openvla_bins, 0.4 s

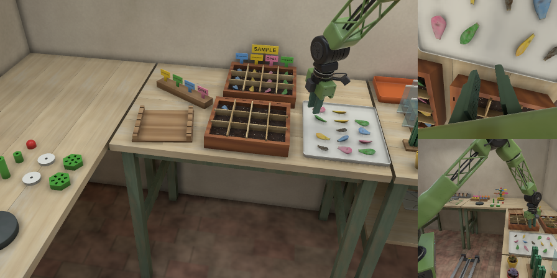R 358 -99 1397, -4 73 68, 28 66 -70, 26. Base. Camera 831, 1 -80 -60

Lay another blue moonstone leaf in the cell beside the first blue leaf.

215 139 115 131 194 178 65 128 128 128
